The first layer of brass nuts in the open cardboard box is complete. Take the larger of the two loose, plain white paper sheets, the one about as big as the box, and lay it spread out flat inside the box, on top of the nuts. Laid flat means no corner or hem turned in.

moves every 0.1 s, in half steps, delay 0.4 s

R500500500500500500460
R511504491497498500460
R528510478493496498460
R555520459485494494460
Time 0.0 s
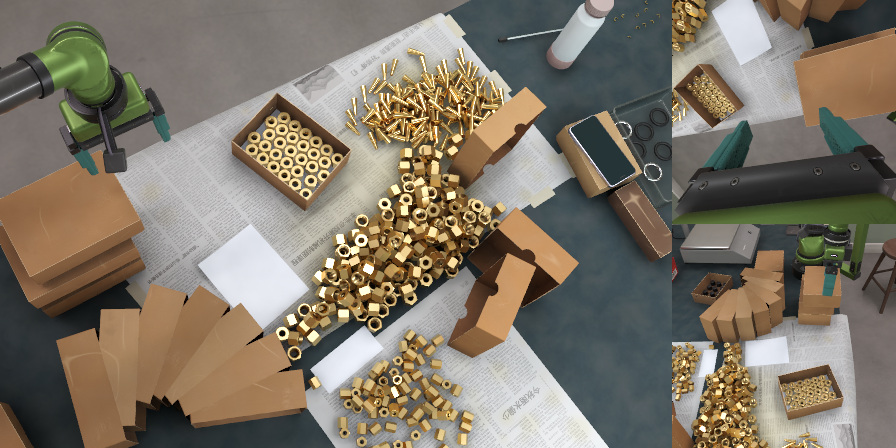C570 R454740356509600497413506452094e394667305

R577528442476488489473
R587536436470484485500
R589542435468484482500
R587550436467484480500
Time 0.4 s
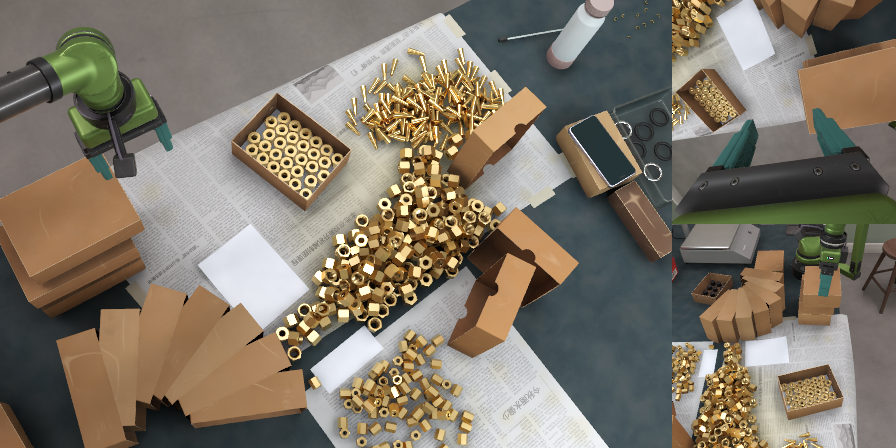C570 R458741353510599494414506450070e395667305

R583556437467484480500
R575562446469484481500
R565564454476486483500
R551562465484492487500
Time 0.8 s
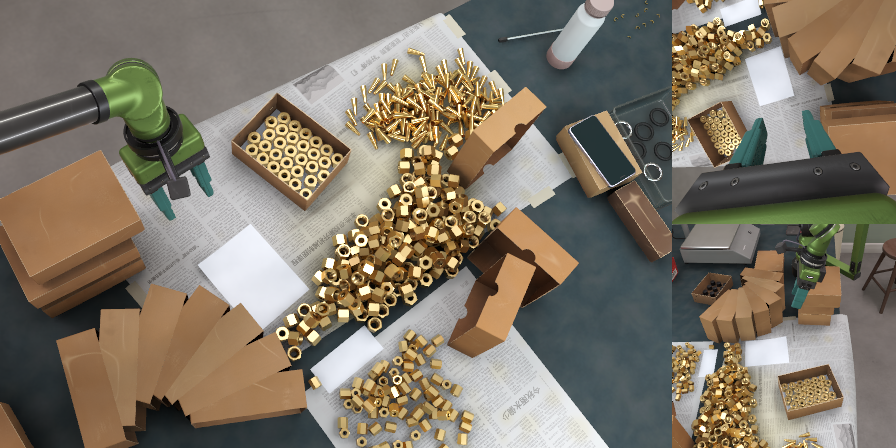C570 R476749340523594475420503440050e403670309

R537558473494496492500
R526548482
R518536488
R511522494
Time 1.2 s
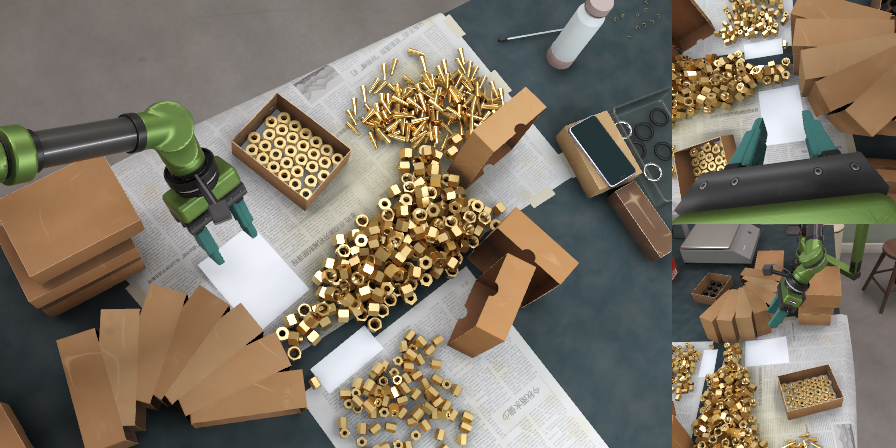C570 R491762329537584460427500432050e412676315

hold
hold
R500500500
hold
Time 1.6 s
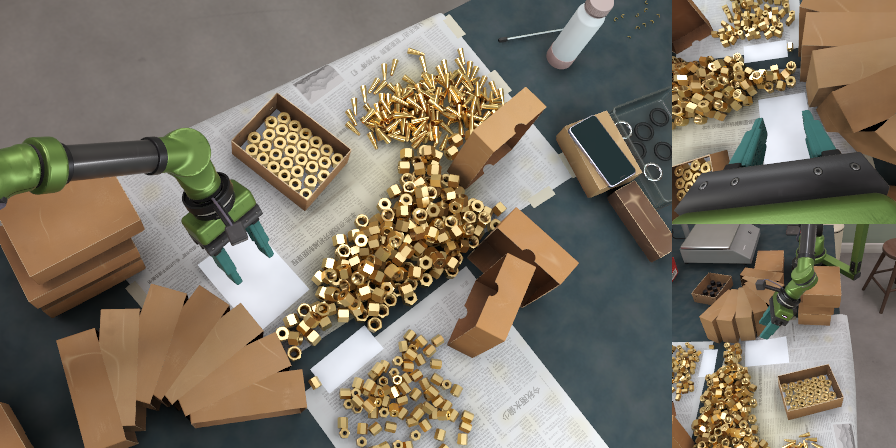C570 R497772325539582459428500431050e418680317

hold
R500504500
R503522500
R507546499500502500500
R510562500
R508568501500502500500
R506562501
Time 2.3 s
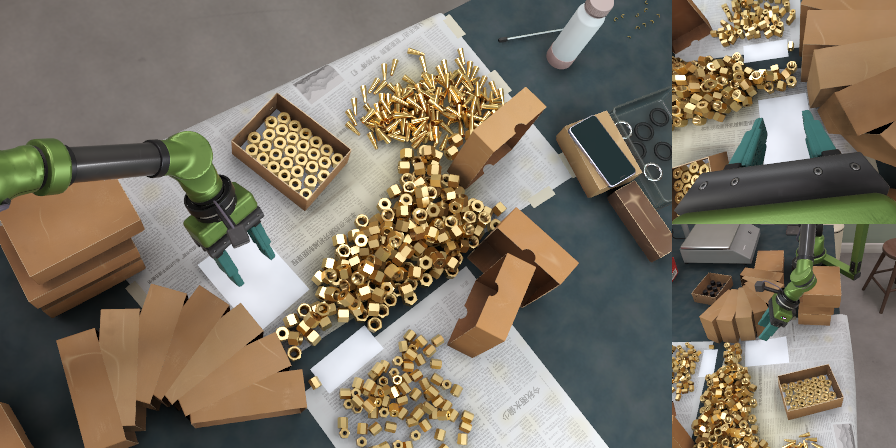C570 R497772325540582459428500431050e418681317

R503552500
R503538500
R500526500
R500514500
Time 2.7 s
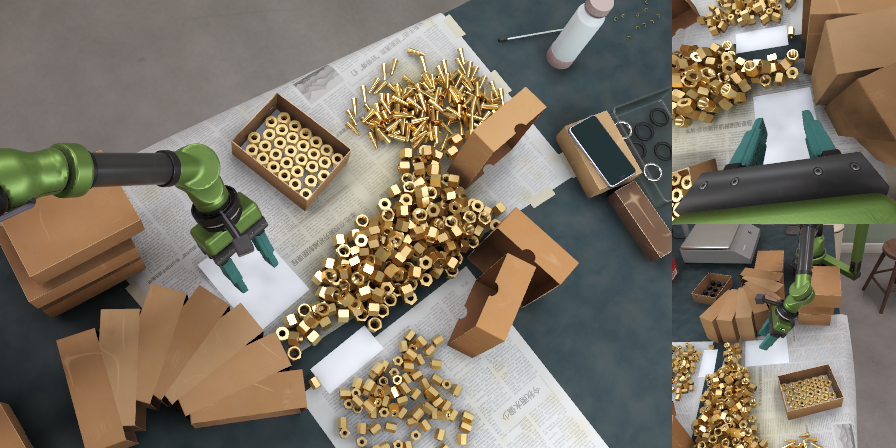C570 R499784325539582459427500432050e424687321

hold
R500504500500500500497
R500504500500500500509
hold
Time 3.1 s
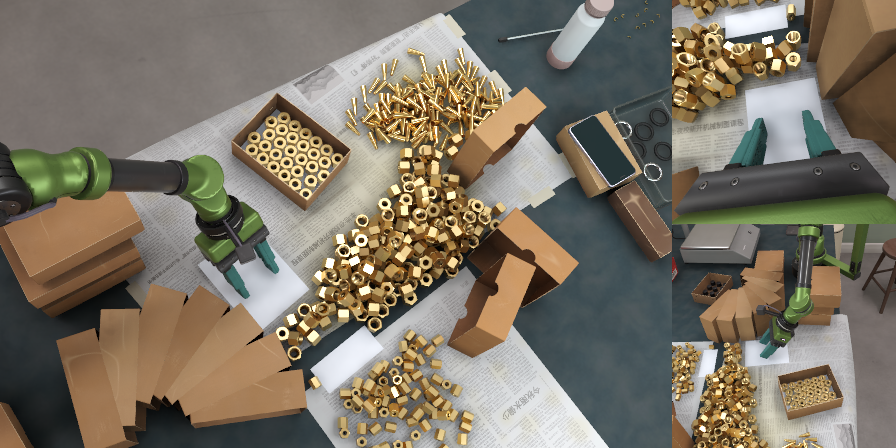C570 R499793325539582459427500432050e427692323

hold
hold
hold
hold
hold
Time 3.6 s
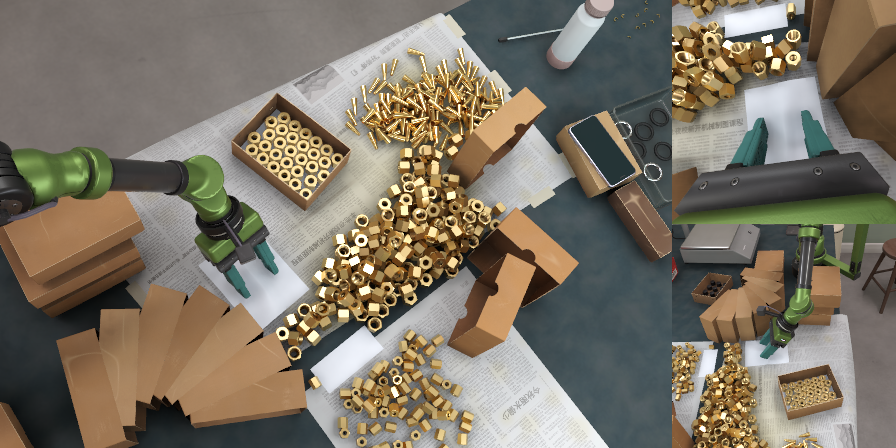C570 R499793325539582458427500432048e427692324

hold
R499504498500500500496
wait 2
R500504500501500502496
hold
R497504500500500500496
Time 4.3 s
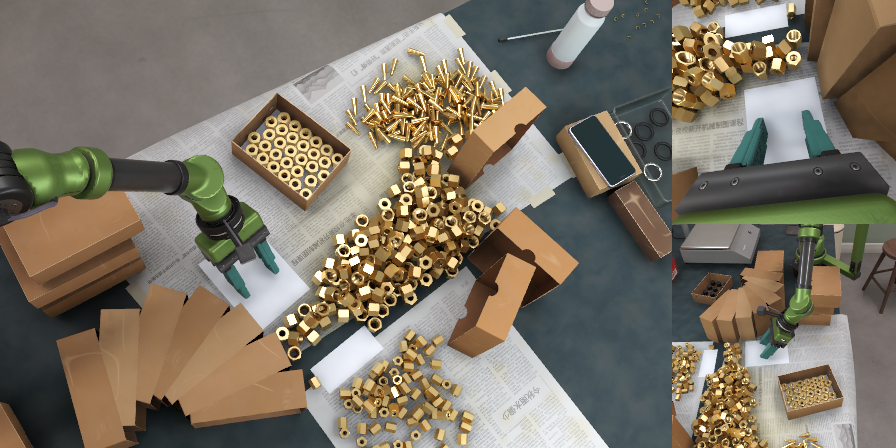C570 R499793325539582458427500432049e427692324

R497504500
R499504498500500500496
hold
R498504501501500502496
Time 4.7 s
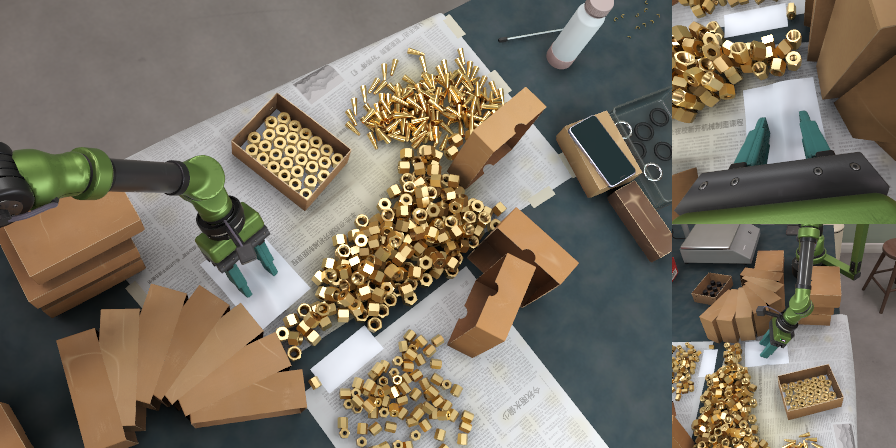C570 R499793325539582458427500432039e428692323

hold
R500504500500500500496
hold
R497504500500500500496
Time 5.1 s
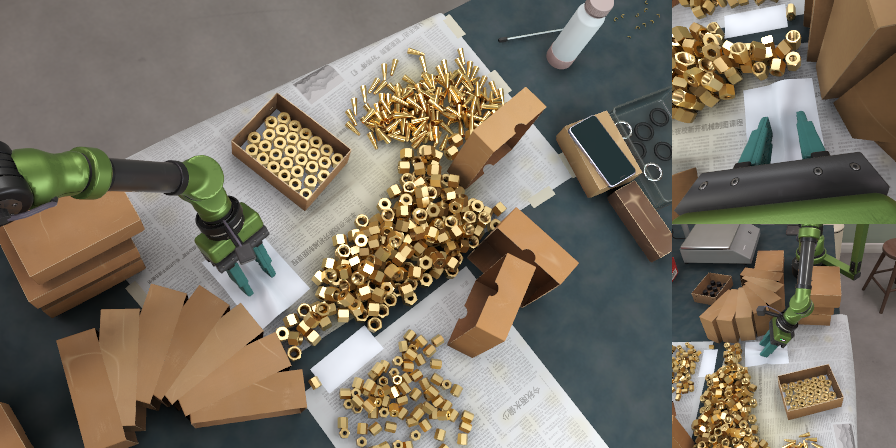C570 R499793325539582458427500432036e427692324

hold
R500504500501500502496
hold
R498504501500500500496
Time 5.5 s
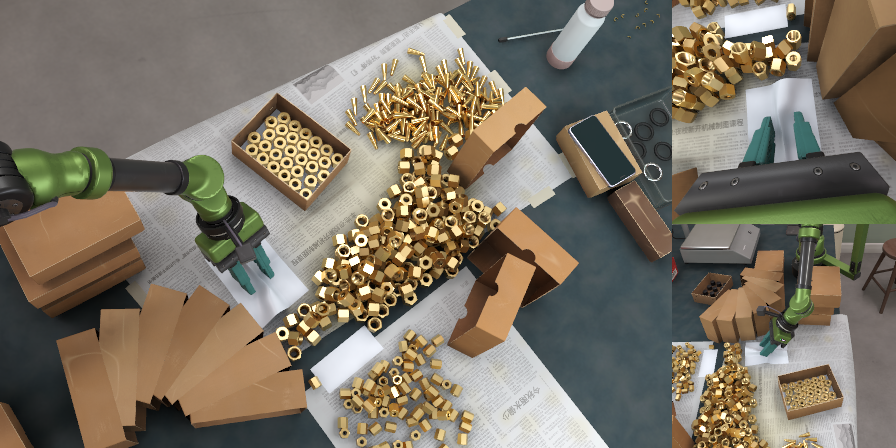C570 R499793325539582458427500432026e427692324

R497504500
R497504500500500500496
hold
R498504501501500502496
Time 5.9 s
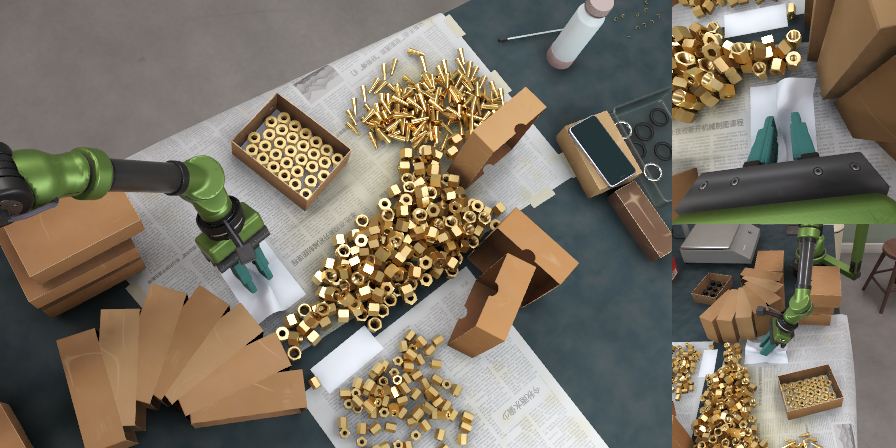C570 R499793325539582458427500432018e428692323

hold
R500504500501500502497
hold
R497504500500500500497
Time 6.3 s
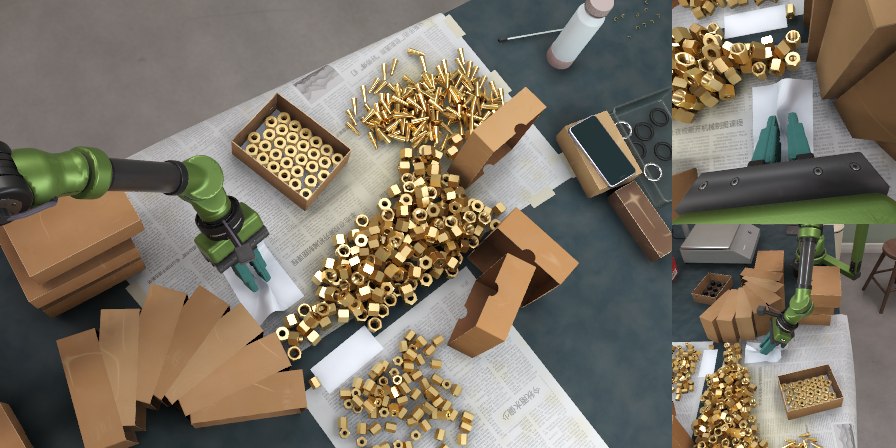C570 R499793325539582458427500432012e427692324

hold
hold
hold
R499504498500500503497
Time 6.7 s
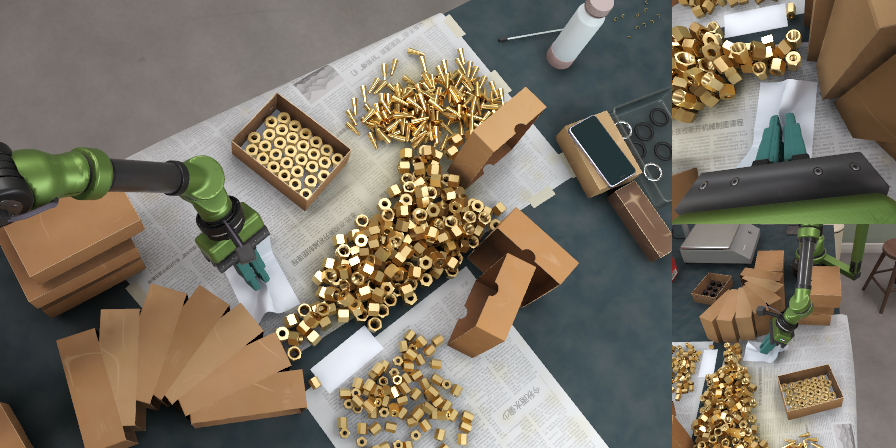C570 R499793325539582458427500432005e427692323

hold
hold
R497504500500500500500
R497502500
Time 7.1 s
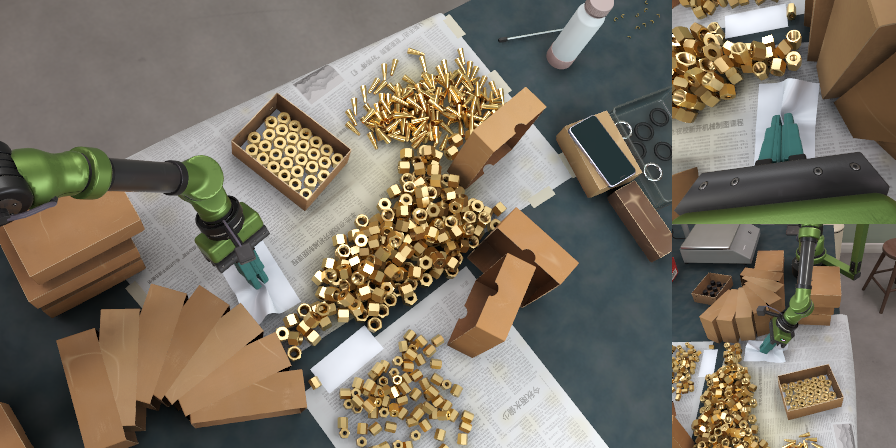C570 R499793325539582458427501432002e427692324

R498488501500500500506
R501470504
R502444509
R503428513
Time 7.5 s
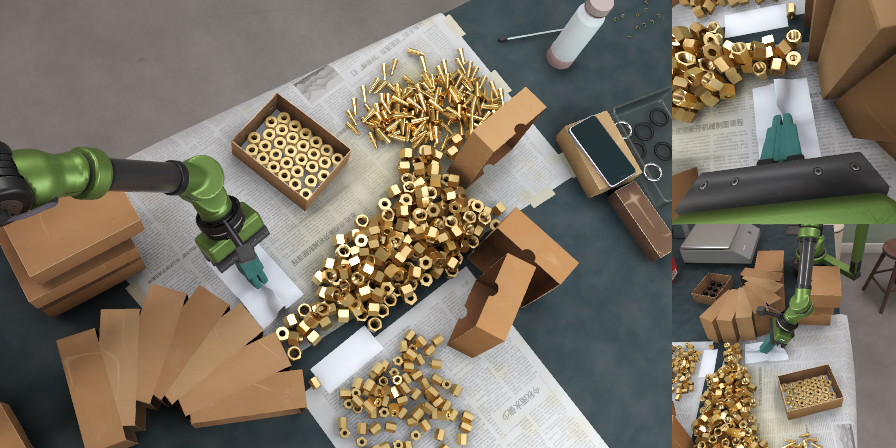C570 R499793325539582458427500432002e427692324

R506416521
R510414533500498500500
R513430556500494500500
R518450575498492501500
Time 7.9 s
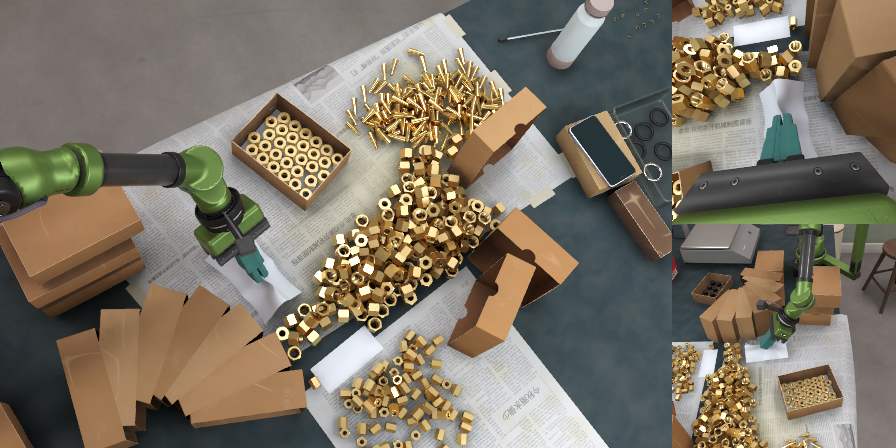C570 R500785327539582458427500432002e425689322

R524476588498492501500
R526494594500490500500
R526504597502490499500
R526506597502490499500
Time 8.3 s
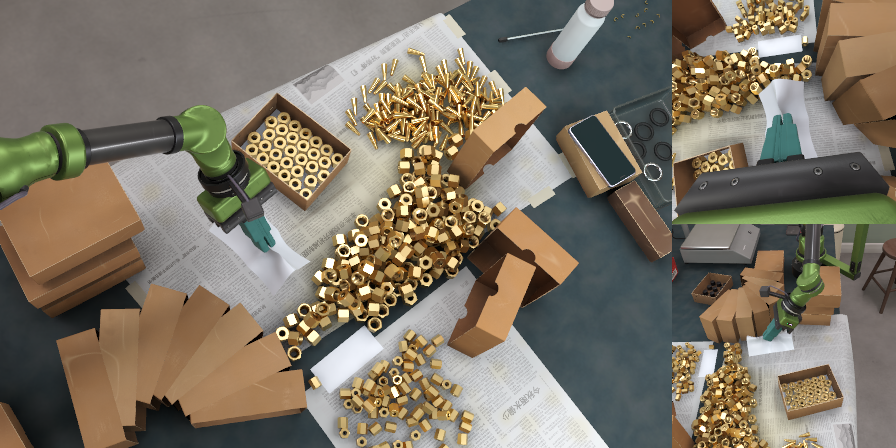C570 R502769336540582460429500430002e421685321

R526506591500490500500
R523506584500490500500
R520504571
R519502559500496497500
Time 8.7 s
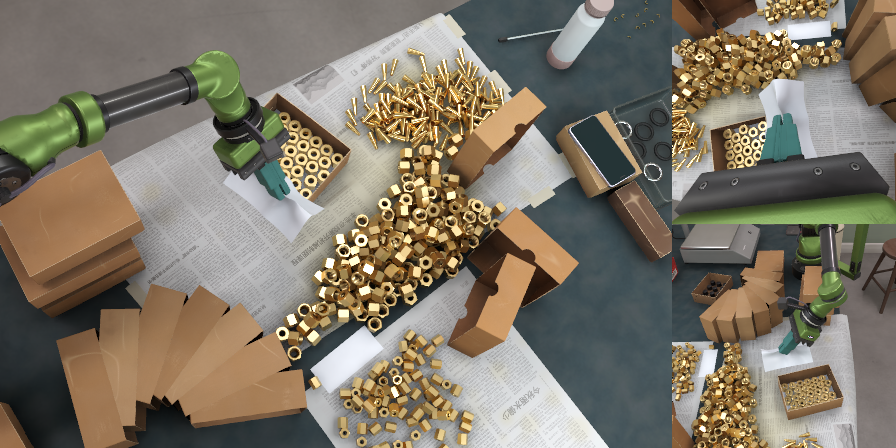C570 R507767356542582462433500425002e425694330

R515502544500496497500
R508502532
R505500516500498500500
R502500506
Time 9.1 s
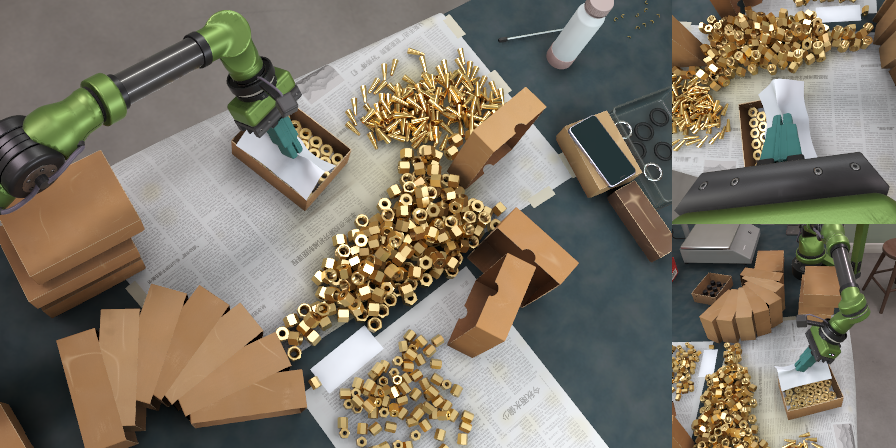C570 R511768373544582464437499422002e429710339

hold
hold
hold
R500514503
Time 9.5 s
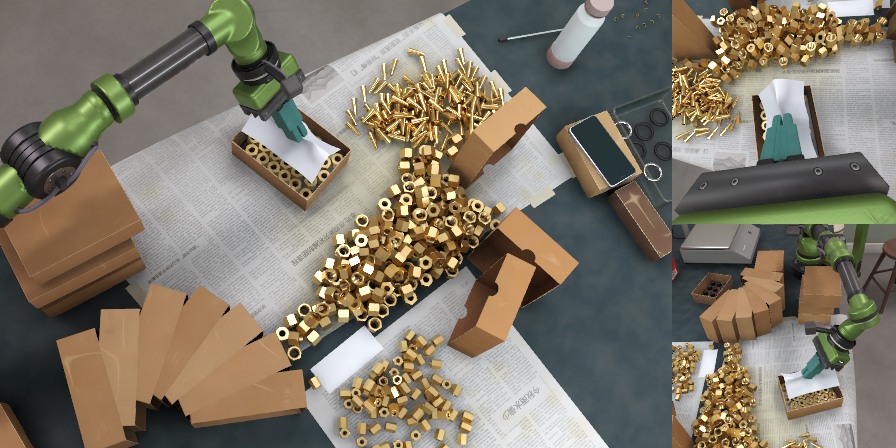C570 R513769378545582465439500421002e431723344

R500530503
R498546504
R498550504
R500550503
R501544502
R500534500
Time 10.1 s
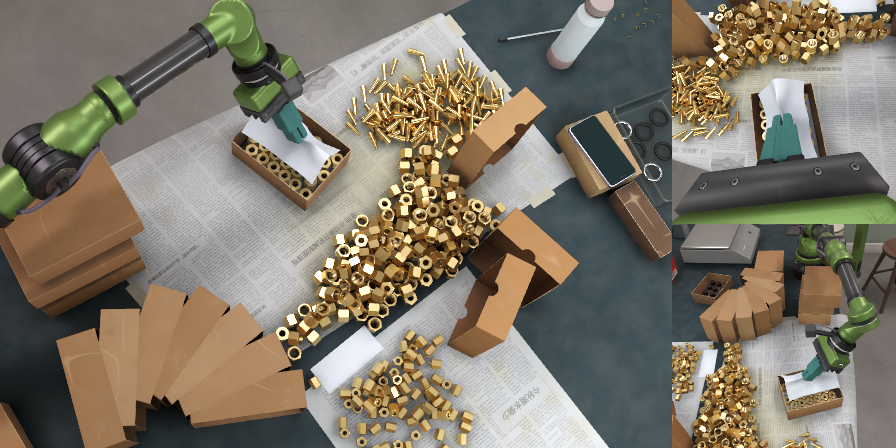C570 R513772379545582465439500421002e431725344

R500524500
R500512500
hold
hold
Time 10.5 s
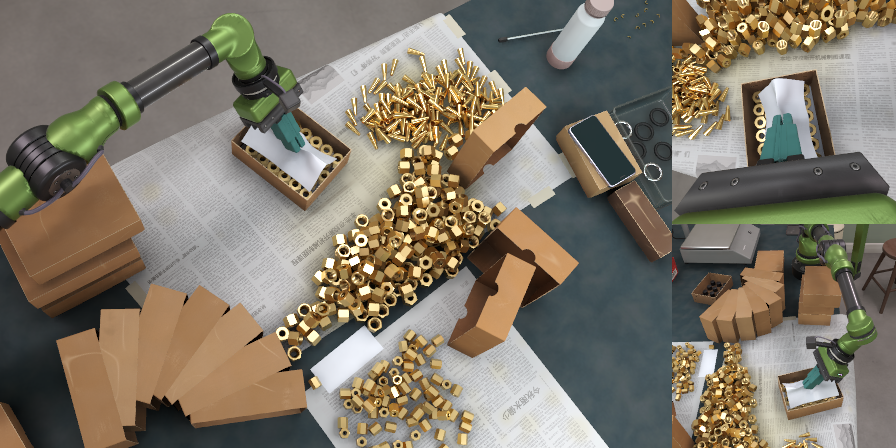C570 R512781379545582465439500421002e431728345

R500500500500500500534
hold
hold
hold
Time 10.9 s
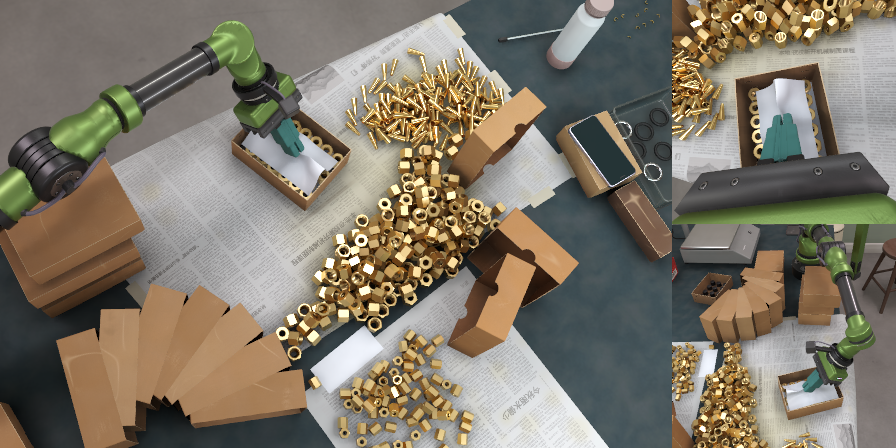C570 R512785379545582465439500421002e431729345

hold
hold
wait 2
R500496500
R502472499
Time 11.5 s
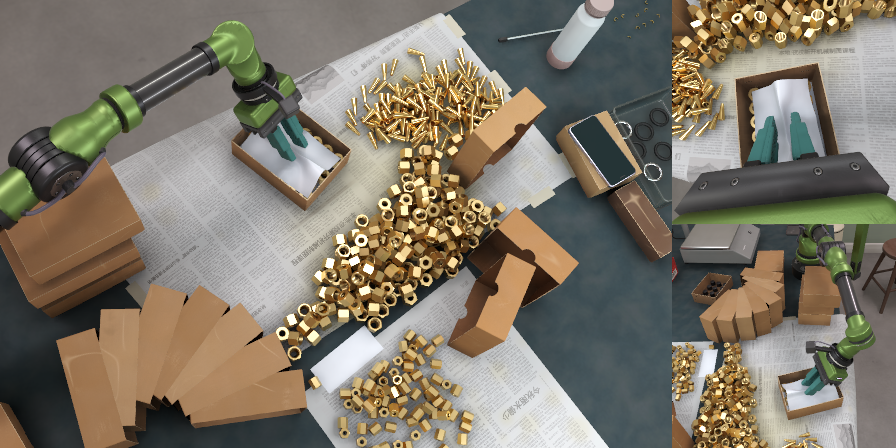C570 R512785379545582465439500421028e431729345

R505452496
R503462498
R502486499
hold
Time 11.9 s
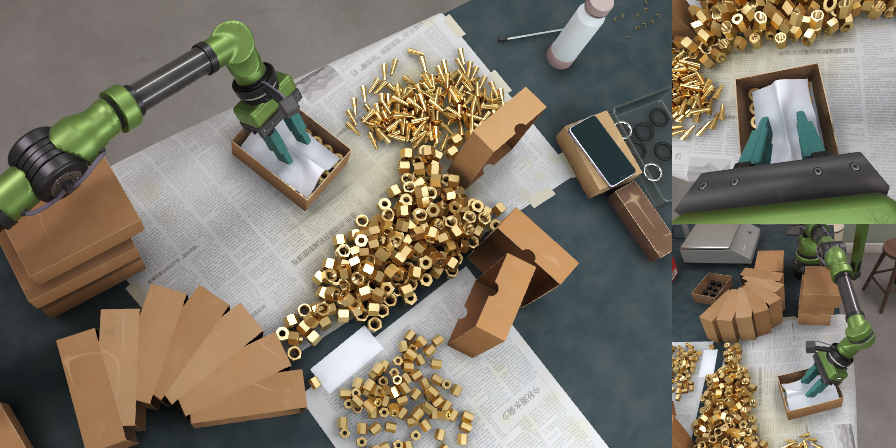C570 R512785379545582465439500421036e431729345

hold
R500502500500500500464
hold
hold
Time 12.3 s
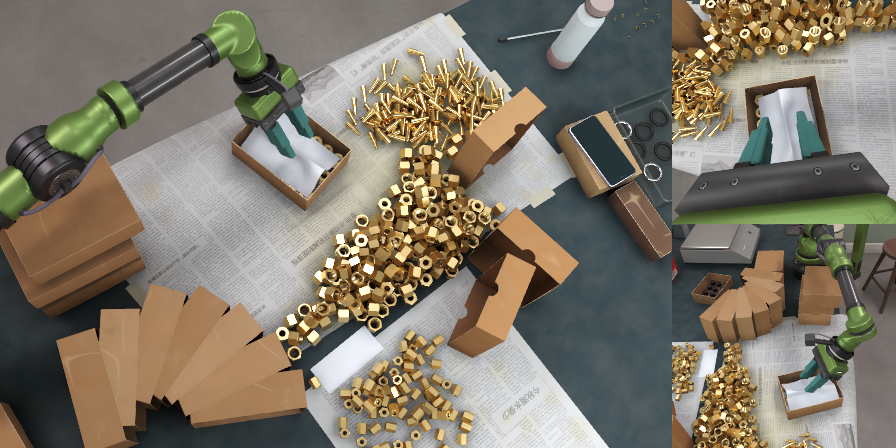C570 R513778379545582465439500421036e431727345

hold
hold
hold
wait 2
R500502500
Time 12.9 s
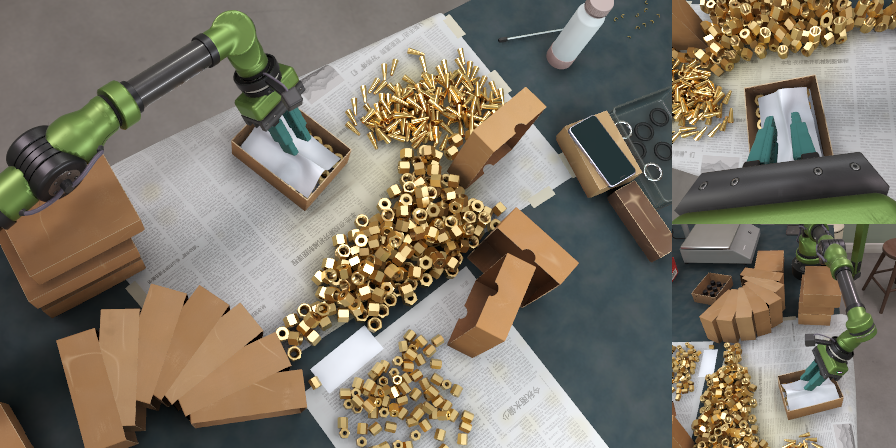C570 R513778379545582465439500421015e431727345

R500514500
R500528500
R500536500
R500534500
R500528500
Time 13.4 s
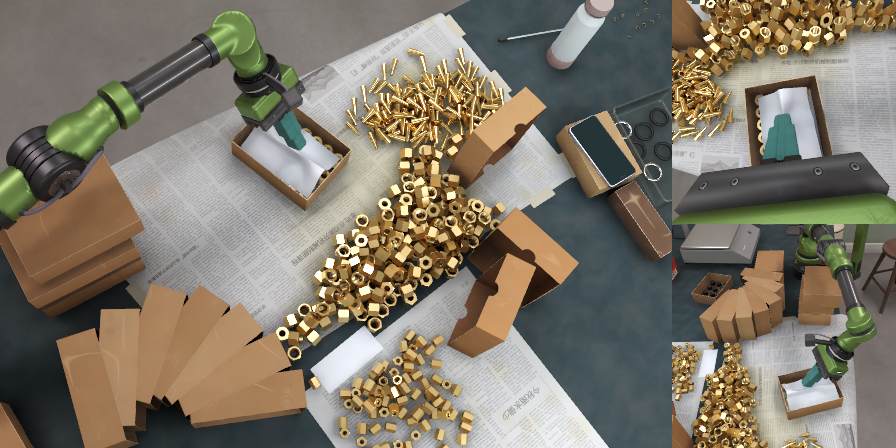C570 R513778379545582465439500421000e431727345

R500520500
hold
R500504500
hold
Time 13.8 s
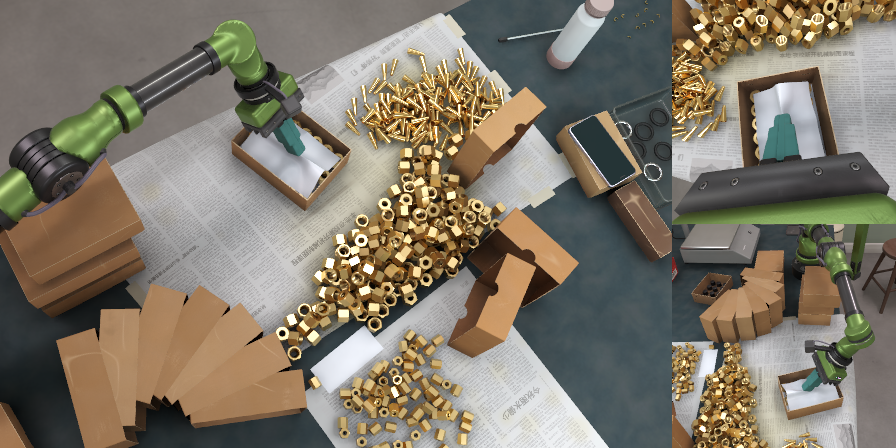C570 R513785379545582465439500421000e432729345

hold
R500462500500500500540
R500424500500500500540
R500406500502500499540
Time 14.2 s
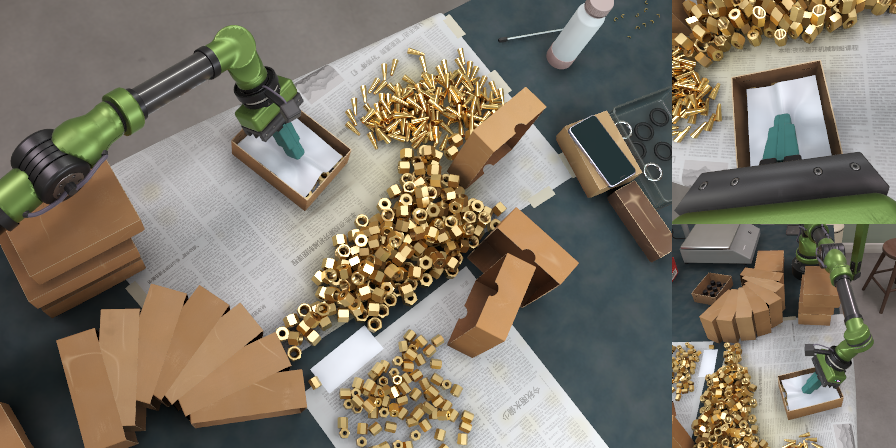C570 R513788379545582465439500421000e432730345

R500412500500500500540
R499422498500500500533e504520502
R496454498e501508502
R499482498
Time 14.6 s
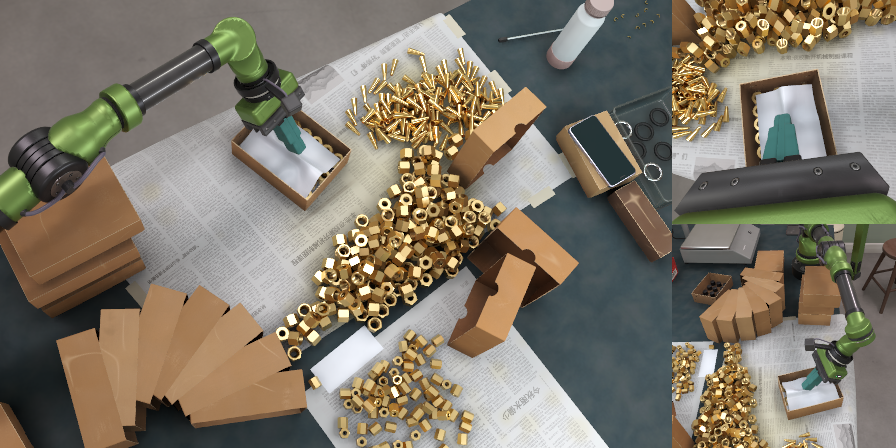C570 R513780379545582465439500421003e432727345

hold
hold
hold
hold
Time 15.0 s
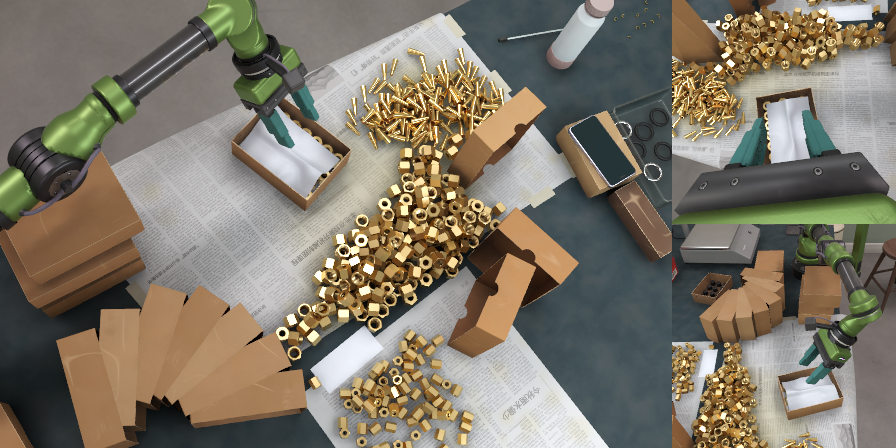C570 R513764379545582466439500421050e432727345

hold
hold
hold
hold
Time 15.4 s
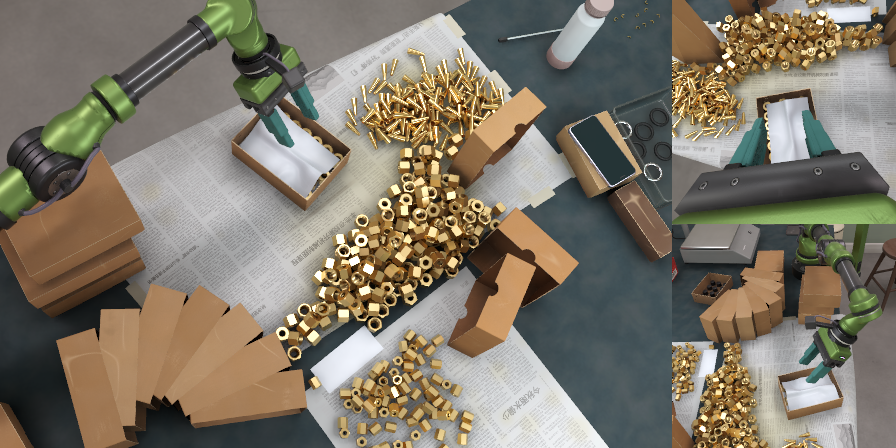C570 R513764379545582465439500421050e432727345

hold
hold
hold
hold
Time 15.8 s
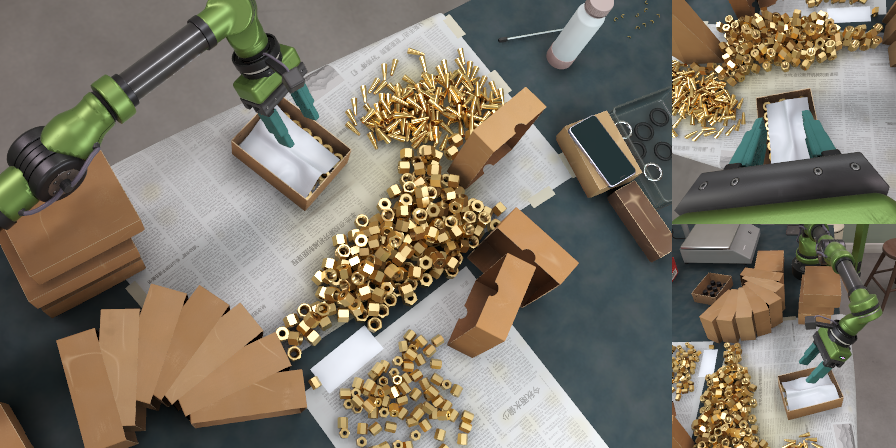C570 R513764379545582465439500421050e432727345

done
